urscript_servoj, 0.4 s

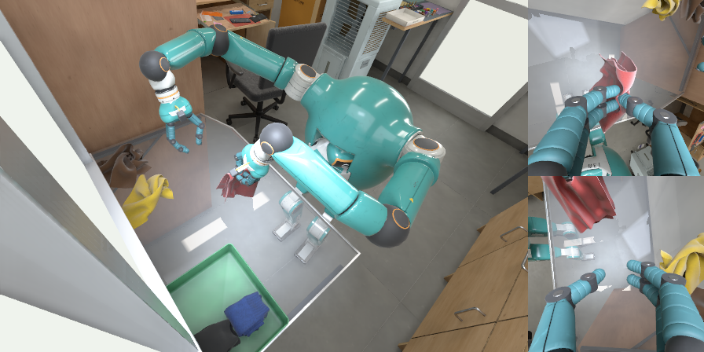R joints 123 85 -84 83 128 -90 37, 533 -284 999, -8 39 -92, 98 -13 -14, 30, tips 0 -24 146, 12 23 147, -12 23 147. L joints 118 37 -59 90 -81 83 -15, 484 -101 989, 0 -40 -91, -10 -91 40, 0, tips 0 11 144, 12 -3 146, -12 -2 146. Torso joints 378. Base. Camera 814 227 1574, -50 -38 -78, -71 69 12
servoj([2.1539, 1.4766, -1.4737, 1.4554, 2.2412, -1.5659, 0.6409]) # right
rq_move(195) # right
set_thumb([0.000, -0.024, 0.146]) # right
set_index([0.012, 0.023, 0.147]) # right
set_middle([-0.012, 0.023, 0.147]) # right
servoj([2.0529, 0.6457, -1.0234, 1.5736, -1.4113, 1.4529, -0.2655]) # left
rq_move(255) # left
set_thumb([0.000, 0.011, 0.144]) # left
set_index([0.012, -0.003, 0.146]) # left
set_middle([-0.012, -0.002, 0.146]) # left
set_torso([0.378])
set_base([0.000, 0.000, 0.0000])

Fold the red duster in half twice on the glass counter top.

rq_move(194) # right
servoj([1.8631, 0.7750, -0.9071, 1.7383, -1.3990, 1.2539, -0.3004]) # left
set_thumb([0.000, -0.009, 0.133]) # left
set_index([0.012, 0.013, 0.137]) # left
set_middle([-0.012, 0.013, 0.138]) # left
